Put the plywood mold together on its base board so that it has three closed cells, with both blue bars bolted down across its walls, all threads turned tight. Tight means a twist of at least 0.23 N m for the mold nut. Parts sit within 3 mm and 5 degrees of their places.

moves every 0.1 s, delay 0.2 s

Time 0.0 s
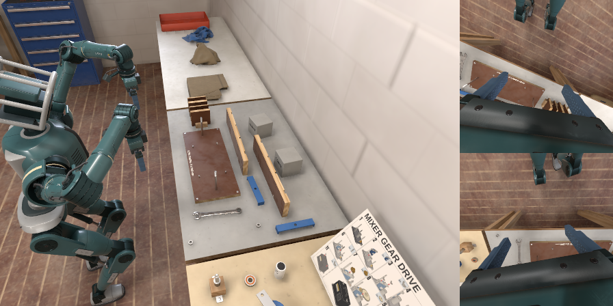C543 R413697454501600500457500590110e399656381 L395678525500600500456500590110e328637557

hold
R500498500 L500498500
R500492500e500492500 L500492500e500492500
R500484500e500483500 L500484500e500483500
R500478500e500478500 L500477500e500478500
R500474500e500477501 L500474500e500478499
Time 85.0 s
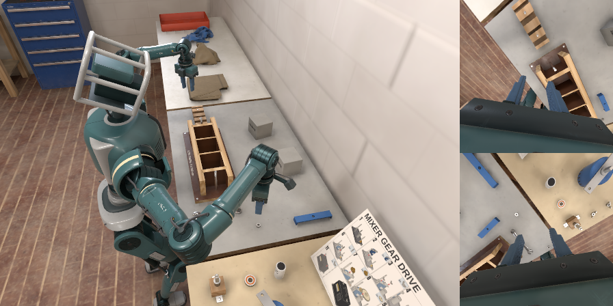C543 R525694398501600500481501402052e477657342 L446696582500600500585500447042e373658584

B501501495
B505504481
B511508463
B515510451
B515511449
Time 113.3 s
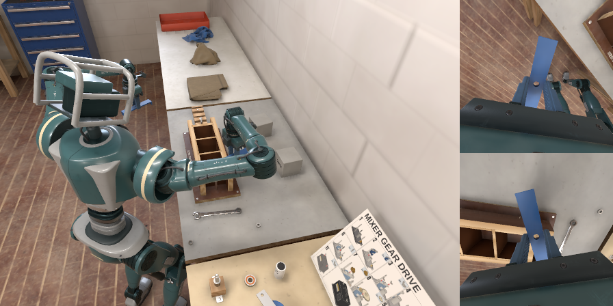C543 R499719488501600500559500419029e523655420 L378715570499600500571500429030e317653527

R448495531500493501500
R454498527500494501500
R467502519501496500500
R482505511501498500500
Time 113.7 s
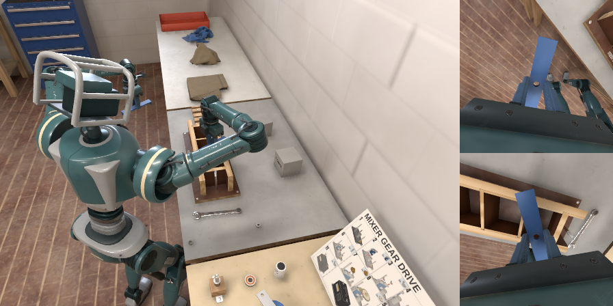C543 R475717501501600500568499426029e515651441 L378715570499600500571500429030e317653528

R493504504
R498501501500499501500
R500499500
R501499500500500500500
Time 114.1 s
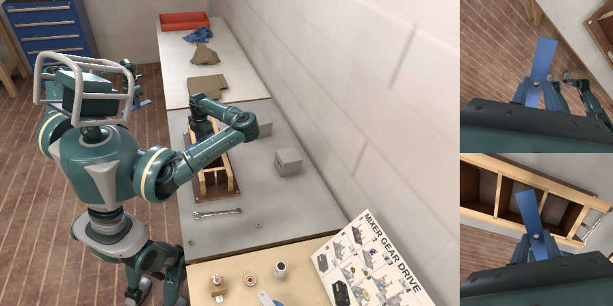C543 R468718506501600500570500428029e513651446 L378715570499600500571500429030e317653528

hold
hold
B500501497
B501504487
B502508473
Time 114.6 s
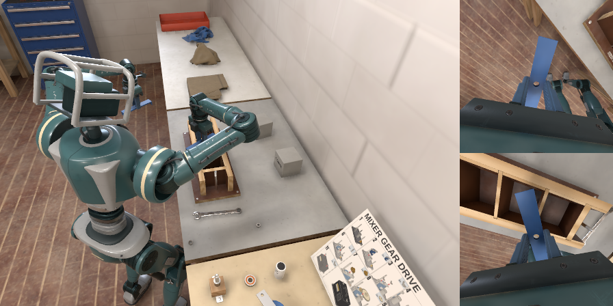C543 R468718506500600500570500429029e513651446 L378715570500600500571500429030e317653528

B502512458
B503516447
B504519437
B505520430
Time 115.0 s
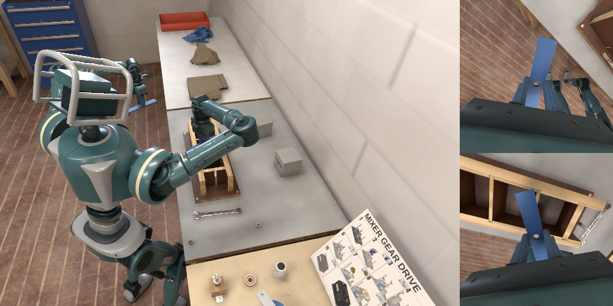C543 R473718500500600500563500422029e511651435 L389715573500600500564500423030e326653539

B505521427
B505521426
B505521429
B504520433
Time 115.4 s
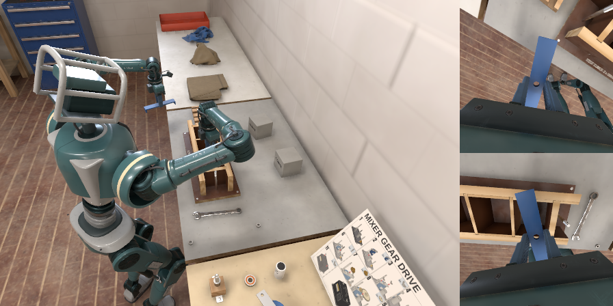C543 R480718488500600500545500411029e504651415 L414715576499600500546500411030e345653556

B504517442
B503514452
B502510465
B501506479
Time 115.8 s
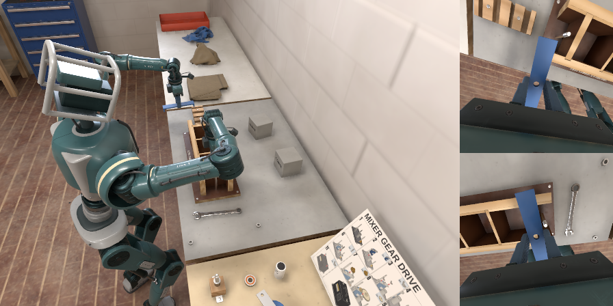C543 R485718475500600500528500404029e495651400 L436715574499600500529500404030e364653567

hold
hold
hold
hold
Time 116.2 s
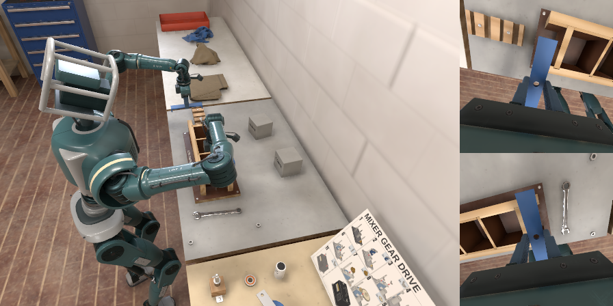C543 R486718471500600500522500403029e493651397 L442715573499600500523500403030e368653569

hold
R499500501 L507499499
R497503502 L515499499
R498512502 L526499498
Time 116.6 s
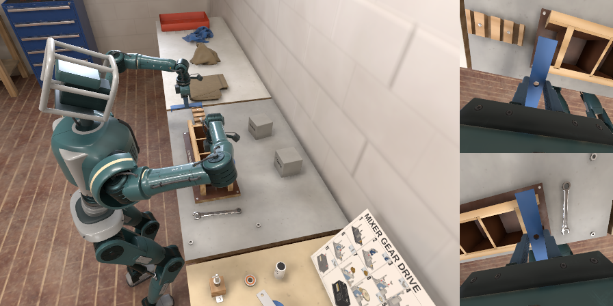C543 R486718471501600500523500403029e493651397 L443715573500600500524500403030e369653569

R499521501 L532499497
R500520500 L529501497
R499514500 L521503498
R499506500 L515505499
